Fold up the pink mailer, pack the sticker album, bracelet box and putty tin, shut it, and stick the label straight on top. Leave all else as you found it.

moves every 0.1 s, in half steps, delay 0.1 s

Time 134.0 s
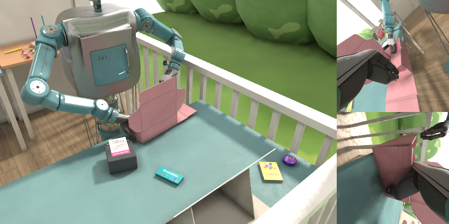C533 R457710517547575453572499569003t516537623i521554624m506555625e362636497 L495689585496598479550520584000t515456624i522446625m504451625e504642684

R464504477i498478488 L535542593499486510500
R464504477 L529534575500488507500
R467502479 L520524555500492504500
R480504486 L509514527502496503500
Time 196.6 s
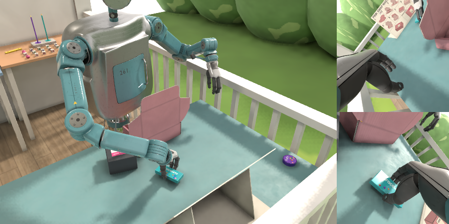C533 R498706455500600500550500587042t515517624i521575625m504574625e422641446 L554671563500600500470500596046t515484624i521423625m504423625e517653643

R495422499501504502500
R488422495501510502500
R472432491500526500500
R453442486500542500500e413466473
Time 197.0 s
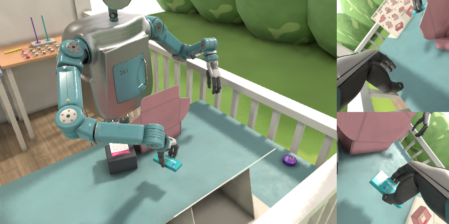C533 R496689454500600499555501583042t515517624i521575625m504574625e417635442 L554671563500600500470500596046t515484624i521423625m504423625e517653643

R434452480502556499500e389460478
R423460477502566499500e376454488
R424464479502568499500
R426468480503564501500
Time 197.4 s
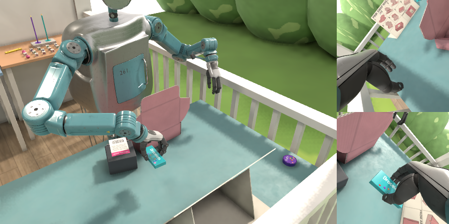C533 R481679450500600499585500552042t515517624i521575625m504574625e394627437 L554671563500600500470500596046t515484624i521423625m504423625e517653643

R429470481503562501500
R431470480502562499500
R442474483502552499500
R458482487503538501500
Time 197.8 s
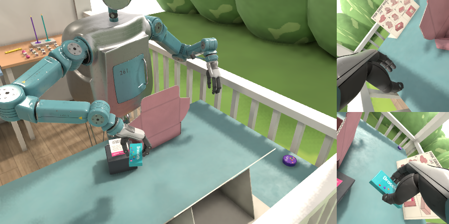C533 R466673445501600500600499509042t515517624i521575625m504574625e373614440 L554671563500600500470500596046t515484624i521423625m504423625e517653643

R478492494501520502500
Rt500519496
hold
R500500500500500500500
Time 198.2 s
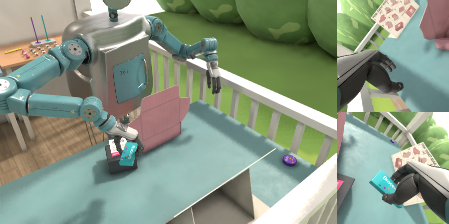C533 R462671444500600500600500496042t515517624i521575625m504574625e367609442 L554671563500600500470500596046t515484624i521423625m504423625e517653643

hold
hold
B499500500
B491502500
B477506500
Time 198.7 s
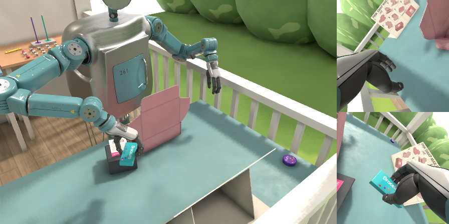C533 R462671445500600500600500496042t515517624i521575625m504574626e367609442 L554671563500600500470500596046t515484624i521423625m504423625e517653643

R498496504 B463509500
B453511499
B449512499
B450511500
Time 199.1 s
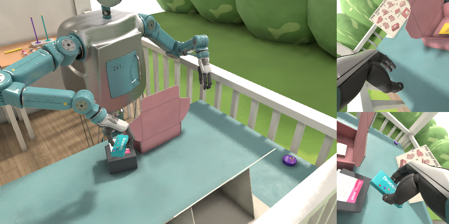C533 R450671459500600500600500496042t515517624i521575625m504574626e357609454 L542671577500600500471500596046t515484624i521423625m504423625e508653655

B457510500
B468507500
B483504500
hold
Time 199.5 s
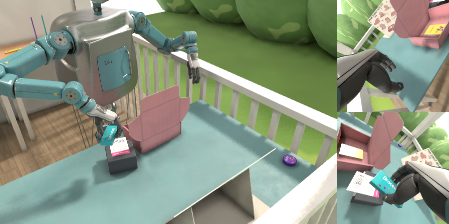C533 R438670473500600500600500496042t515517624i521575625m504574626e344609470 L530671591500600500471500596046t515484624i521423625m504423625e495653670

hold
hold
hold
hold
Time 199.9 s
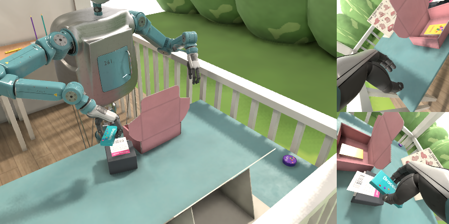C533 R439671472500600500600500496042t515517624i521575625m504574626e344609471 L531671591500600500471500596046t515484624i521423625m504423625e494653671

hold
hold
R500508528500496500500
R500520560500492500500
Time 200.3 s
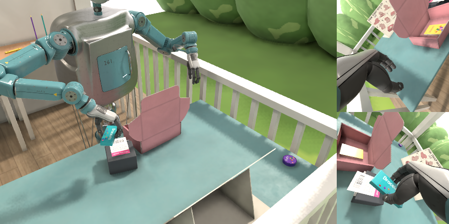C533 R439671473500600500600500496042t515517624i521575625m504574626e344609471 L531671591500600500471500596046t515484624i521423625m504423625e494653671

R501532590500488500500
R503538609500484500500
R507538613500482500500
R518534607501478502500
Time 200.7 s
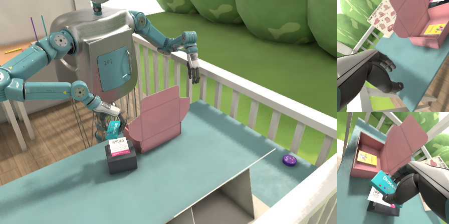C533 R439678493500600500600500506042t515517624i521575625m504574626e346614470 L531671591500600500471500596046t515484624i521423625m504423625e494653671

R538528595501472502500
R562520584500468500500
R584514570500462500500
R598508559500458500500e626552502
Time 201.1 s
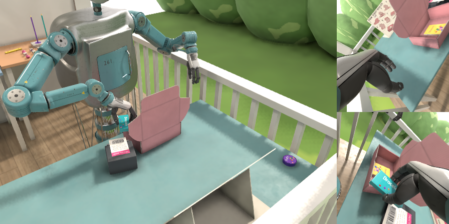C533 R449684513500600500596500527042t515517624i521575625m504574626e361631469 L531671591500600500471500596046t515484624i521423625m504423625e494653671

R606506552502458499500e630532506
R600510546502460499500
R578528536500468500500
R552550523499478498500
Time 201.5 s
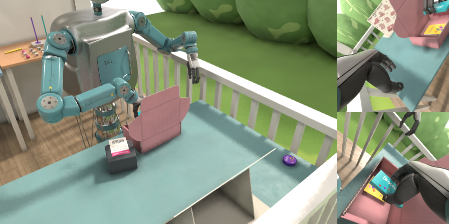C533 R471686524499600500583500555042t515517624i521575625m504574626e388639471 L531671591500600500471500596046t515484624i521423625m504423625e494653671

R525570511
R508578502
R502566499500500500500
R499548498
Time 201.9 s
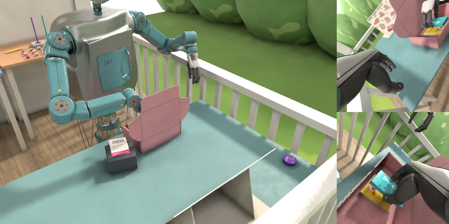C533 R476701526499600500579501561042t515517624i521575625m504574626e395645476 L531671591500600500471500596046t515484624i521423625m504423625e494653671

R499538498
R500530500
R500518500
hold
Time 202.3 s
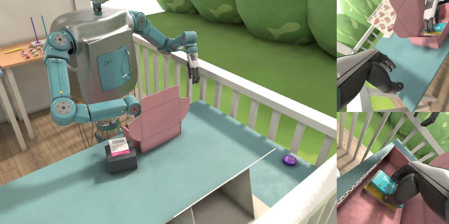C533 R476708526500600500579500561042t515517624i521575625m504574626e395648478 L531671591500600500471500596046t515484624i521423625m504423625e494653671

Rt502518497m501493498
R497502499500500500500
hold
Rt501514498i500491499m500495499 Lt500503500i500497500m500497500
R500502500t500505500i500497500m500498500 L503494501500498500500t500509500i500491500m500491500
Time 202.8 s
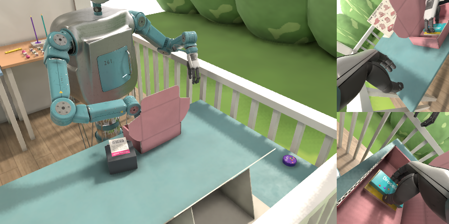C533 R476708526500600500579500561042t515517624i521574625m504574625e395649479 L531671591500600500471500596046t515484624i521423625m504423625e494653671

Rt500499500i500501500m500501500 L505490504500496500500t500514500i500486500m500486500
Rt500499500i500501500m500501500 L507484505500494500500t500514500i500486500m500487500
R497500499t500499500i500502500m500502500 L510480506500492500500
R499486498t500498500i500502500m500502500 L511478507500492500500m500496500
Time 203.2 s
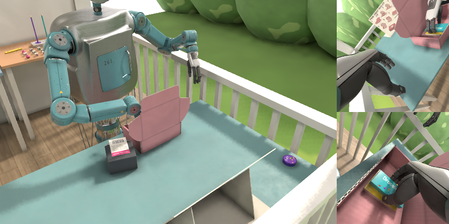C533 R476709526500600500579500561046t515515625i521576626m504576626e395649479 L532669591500600500468500595071t515496624i521409626m504409625e495652671

R500468500t500495500i500506500m500507500 L511478507500492500500
R501434502t500490500i500510500m500511500 L511478507500490500500
R496408500t500493500 L511480507500490500500
R481406490500506500500 L510480506500492500500
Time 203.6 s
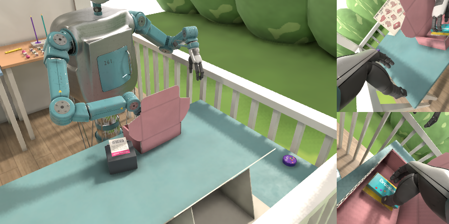C533 R476701526500600500579500561057t515510625i521582626m504582626e395646477 L534664593500600500462500592080t515501624i521406625m504406625e497650671

R460420479500514500500 L510478506500492500500
R427448461501526502500 L511478507502492499500
R400472442501534502500 L509478508502490499500
R388480428500536500500 L510478506500490500500
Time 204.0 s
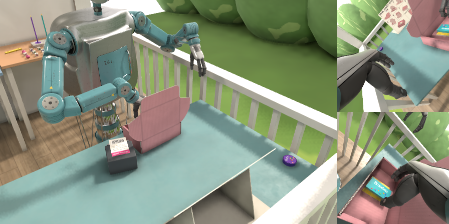C533 R467684521500600500585500552066t515506625i521587626m504588626e386639471 L537660594500600500456500590080t515501624i521406625m504406625e499648671

R393476421500532500500 L510478506500492500500
R409468414501520502500 L511480507500492500500
R428460410501510502500 L511480507500492500500
R447462420 L508484507500494500500
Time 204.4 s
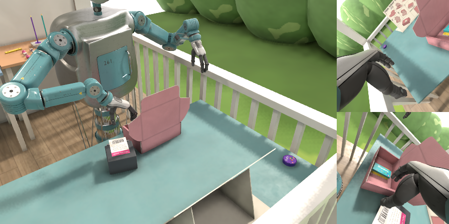C533 R445679504500600500595500532066t515506625i521587626m504588626e356623468 L539655596500600500450500587080t515501624i521406625m504406625e501646671

R462470437500502500500 L506488503500494500500
R479482464 L504492500
hold
L500500500
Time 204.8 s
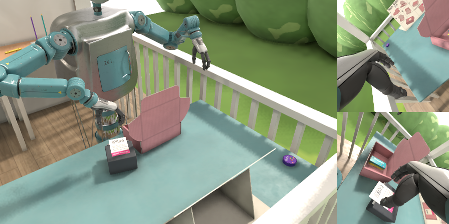C533 R436672491501600500595499530066t515506625i521587626m504588626e344609471 L540652597500600500447500585080t515501624i521406625m504406625e503645671

hold
hold
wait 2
R502502499
hold
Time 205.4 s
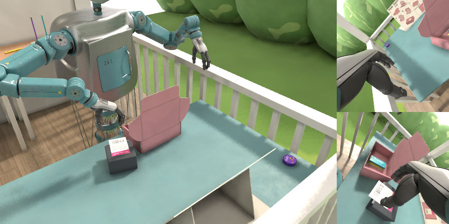C533 R436672491500600500595500530066t515506625i521587626m504588626e344609471 L540652597500600500447500585080t515501624i521406625m504406625e503645671

hold
hold
B501501498
B503503491
R500500500 B505507480
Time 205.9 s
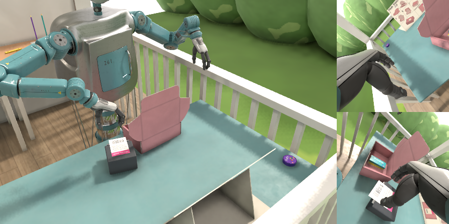C533 R436672491500600500596500529066t515506625i521587626m504588626e344610471 L540652596500600500447500585080t515501624i521406625m504406625e503645671

B508511470
B510515460
B513518452
B515520444
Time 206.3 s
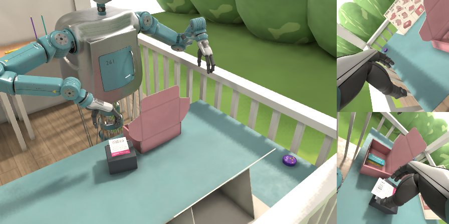C533 R431672490500600500598500519066t515506625i521587626m504588626e339610478 L546652584500600500456500590080t515501624i521406625m504406625e515645663

B517522438
B518524432
B519526428
B520527425
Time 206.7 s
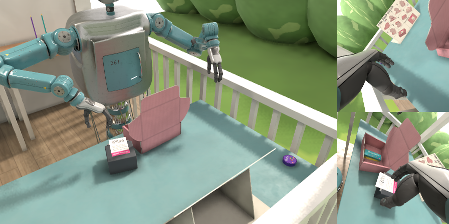C533 R423672490500600500600500499066t515506625i521587626m504588626e330610496 L554652558500600500475500597080t515501624i521406625m504406625e538645644

B521528423
B522527423
B521527425
B520526427
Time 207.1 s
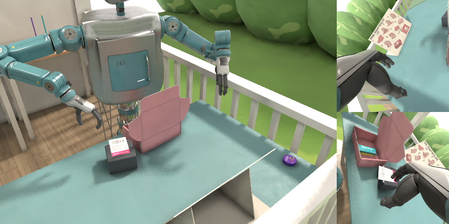C533 R413672492500600500597500475066t515506625i521587626m504588626e324610520 L557652527500600500499500600080t515501624i521406625m504406625e562645614

B518524431
B517522437
B515521443
B513518450
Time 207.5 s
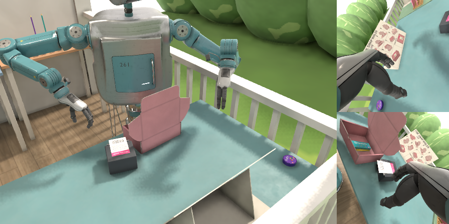C533 R404672495500600500590500456066t515506625i521587626m504588626e324610542 L553652500500600500520500598080t515501624i521406625m504406625e576645582

B511515459
B508512468
B506508478
B503504488
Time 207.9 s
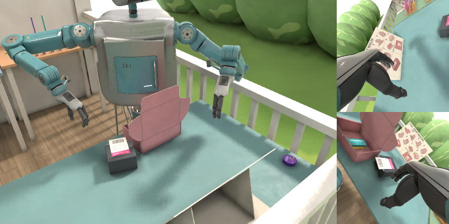C533 R400672498500600500584500445066t515506625i521587626m504588626e326610555 L548652485500600500531500595080t515501624i521406625m504406625e581645562

hold
hold
hold
hold
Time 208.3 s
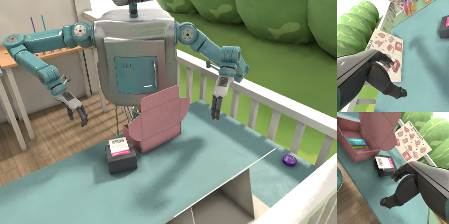C533 R400672499500600500583500444066t515506625i521587626m504588626e326610558 L547652484500600500533500595080t515501624i521406625m504406625e582645559

hold
hold
L529512498500490500500
L561526493500480500500
L593538489500468500500
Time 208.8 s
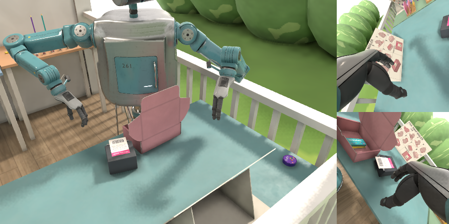C533 R400672498500600500583500444066t515506625i521587626m504588626e326610557 L550653483500600500530500595080t515501624i521406625m504406625e582645560

L612546487500462500500
L624550487499458498500
L626552486501456497500
L626552486501456497500
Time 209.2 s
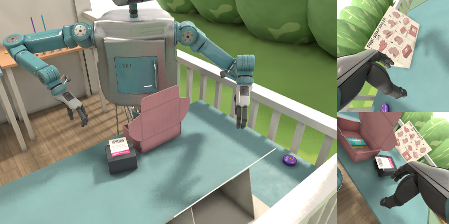C533 R400672499500600500583500444066t515506625i521587626m504588626e326610558 L572662481499600500504500600080t515501624i521406625m504406625e581648568

L626550486499458498500
L624550487499458498500
L625550484499456498500
L622552483499456498500
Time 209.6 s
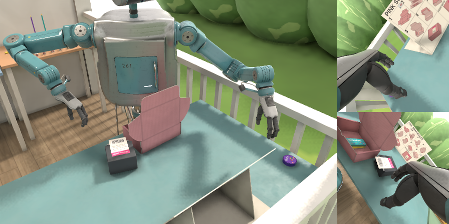C533 R400672499500600500583500444066t515506625i521587626m504588626e326610558 L599673478499600500473500596080t515501624i521406625m504406625e580649568

L618554485501460497500
L599558487501466497500
L575564490498474497500
L544574493498484497500
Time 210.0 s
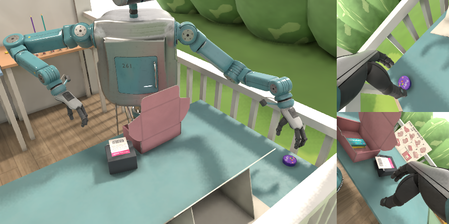C533 R400672498500600500583500444066t515506625i521587626m504588626e326610558 L624685475499600501446499584080t515501624i521406625m504406625e580647559

L520578495499492498500
L508568498
L502552499
L499528498
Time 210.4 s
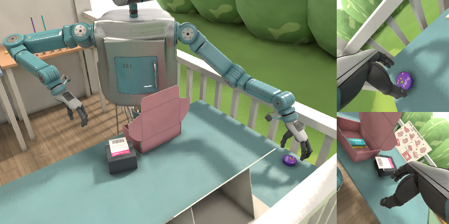C533 R400672498500600500583500444066t515506625i521587626m504588626e326610557 L630701474499600500440499580080t515501624i521406625m504406625e577649554

hold
hold
hold
L498516501t500493500i500505500m500506500
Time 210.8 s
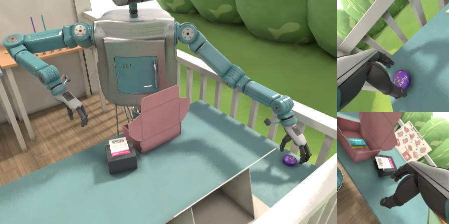C533 R400672499500600500583500444066t515506625i521587626m504588626e326610557 L630705474500600500440500580080t515501624i521406625m504406625e576650553

L498530501t500487500i500511500m500511500
L498536501t500487500i500512500m500512500
L499532503t500488500i500511500m500512500
L501520502t500495500i500511500m500511500
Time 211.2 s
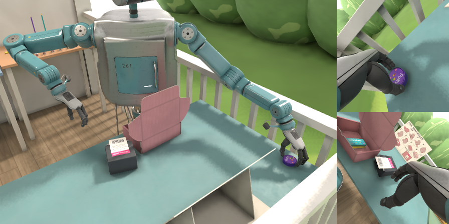C533 R400672498500600500583500444066t515506625i521587626m504588626e326610557 L629711474500600500440500580056t515489624i521417625m504417625e575651552

Lt500497500i500502500m500500499
Lt501489499i500504499m500500499
Lt501480498i499507499m500502499
Li499509499
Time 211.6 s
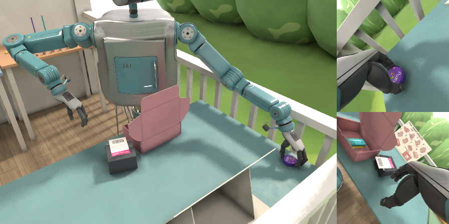C533 R400672499500600500583500444066t515506625i521587626m504588626e326610557 L630712474500600500440500580052t515487624i521420625m504419625e574651552

L500498500t501481497i499512498m500507499
L500478500i500513498m500508499
L500456500
L500438500
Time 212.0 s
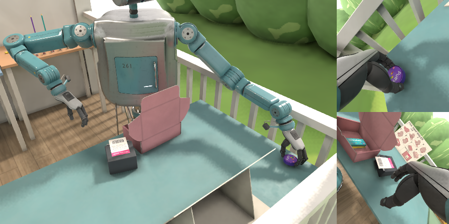C533 R400672498500600500583500444066t515506625i521587626m504588626e326610557 L630709474500600500440500580051t515485624i521420625m504419625e575651553

L500428500
L494418501500502500500
L482412501500506500500
L450418505500518500500
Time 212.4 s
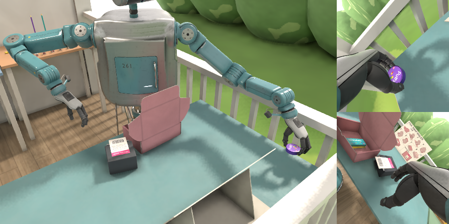C533 R400672498500600500583500444066t515506625i521587626m504588626e326610557 L628693475500600500441500580051t515486624i522420625m504420625e578649557

L420428509500528500500
L397440513501536502500
L385446513501540502500e497508532
L382452512501540502500
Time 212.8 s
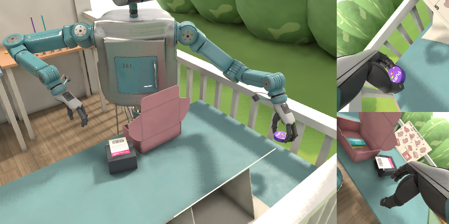C533 R400672499500600500583500444066t515506625i521587626m504588626e326610557 L611678477501600500459501591051t515486624i522420625m504420625e580648565

L382454512501540502500
L381452513501542502500
L381452513501542502500
L382452512502540503500
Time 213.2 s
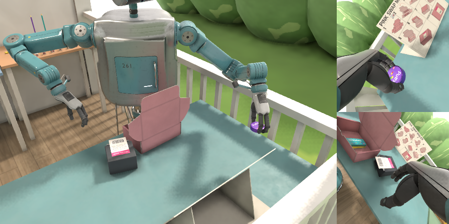C533 R400672499500600500583500444066t515506625i521587626m504588626e326610557 L585667479501600499488501599051t515486624i522420625m504420625e580649569

L382452512502540503500
L382452512499542503500
L387454512499540503500
L405460511501534502500
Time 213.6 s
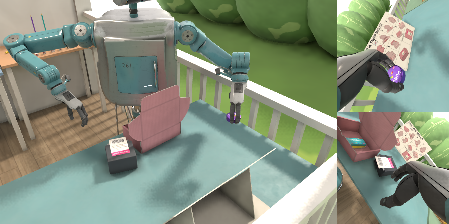C533 R400672499500600500583500444066t515506625i521587626m504588626e326610557 L560657482501600499518500598051t515486624i522420625m504420625e582647566

L428470507501526502500
L460484502
L487494501501504502500
L497498499501502502500
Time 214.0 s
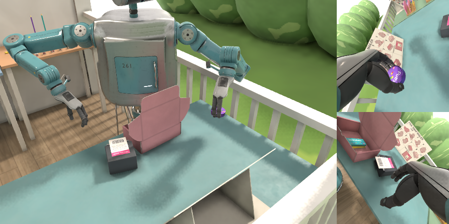C533 R400672498500600500583500444066t515506625i521587626m504588626e326610557 L547652484500600500532500595051t515486624i522420625m504420625e582644559

hold
L500500500 B500499501
B497497507
L500500500 B492492518
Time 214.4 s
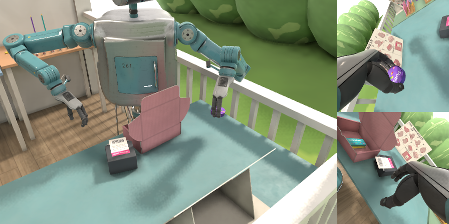C533 R400672498500600500583500444066t515506625i521587626m504588626e326610557 L548652484500600500532500595051t515486624i522420625m504420625e582644559

B487486531
B482480543
B478476553
B476472561
